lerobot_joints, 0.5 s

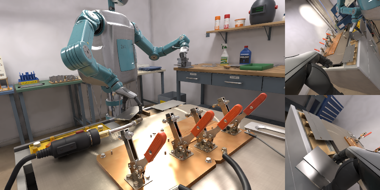R joints 46 54 -119 132 -23 -81 110, 241 -203 808, 5 0 -100, 100 2 5, 83, tips 15 -2 125, 21 96 126, 4 96 125. L joints 24 49 -7 102 93 -86 -55, 424 284 1007, 4 -17 -98, -24 96 -18, 96, tips 15 12 123, 21 -106 124, 4 -106 125. Torso joints 373. Base. Camera 670 -1003 1119, -40 88 -24, 92 40 -6
{"right_j1.pos": 45.8, "right_j2.pos": 54.3, "right_j3.pos": -119.1, "right_j4.pos": 132.4, "right_j5.pos": -22.6, "right_j6.pos": -81.4, "right_j7.pos": 110.0, "right_grip.pos": 87, "right_thumb_x.pos": 15.3, "right_thumb_y.pos": -2.3, "right_thumb_z.pos": 125.0, "right_index_x.pos": 20.9, "right_index_y.pos": 96.0, "right_index_z.pos": 125.9, "right_middle_x.pos": 3.6, "right_middle_y.pos": 95.7, "right_middle_z.pos": 125.3, "left_j1.pos": 24.2, "left_j2.pos": 48.6, "left_j3.pos": -6.6, "left_j4.pos": 101.9, "left_j5.pos": 93.3, "left_j6.pos": -86.1, "left_j7.pos": -55.0, "left_grip.pos": 100, "left_thumb_x.pos": 15.1, "left_thumb_y.pos": 12.0, "left_thumb_z.pos": 123.1, "left_index_x.pos": 21.2, "left_index_y.pos": -105.6, "left_index_z.pos": 124.2, "left_middle_x.pos": 4.1, "left_middle_y.pos": -106.2, "left_middle_z.pos": 125.3, "t1.pos": 372.9, "forward.pos": 0.0, "left.pos": 0.0, "turn_left.pos": 0.0}

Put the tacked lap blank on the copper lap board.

{"right_j1.pos": 47.1, "right_j2.pos": 55.4, "right_j3.pos": -117.7, "right_j4.pos": 131.8, "right_j5.pos": -20.4, "right_j6.pos": -79.6, "right_j7.pos": 109.9, "right_grip.pos": 70, "right_thumb_x.pos": 15.3, "right_thumb_y.pos": 6.7, "right_thumb_z.pos": 126.0, "right_index_x.pos": 20.9, "right_index_y.pos": 90.7, "right_index_z.pos": 126.8, "right_middle_x.pos": 4.6, "right_middle_y.pos": 91.7, "right_middle_z.pos": 125.3, "left_j1.pos": 24.2, "left_j2.pos": 48.6, "left_j3.pos": -6.7, "left_j4.pos": 101.9, "left_j5.pos": 93.3, "left_j6.pos": -86.1, "left_j7.pos": -55.0, "left_grip.pos": 100, "left_thumb_x.pos": 15.1, "left_thumb_y.pos": 12.0, "left_thumb_z.pos": 123.1, "left_index_x.pos": 21.2, "left_index_y.pos": -105.6, "left_index_z.pos": 124.2, "left_middle_x.pos": 4.1, "left_middle_y.pos": -106.2, "left_middle_z.pos": 125.3, "t1.pos": 372.9, "forward.pos": 0.0, "left.pos": 0.0, "turn_left.pos": 0.0}
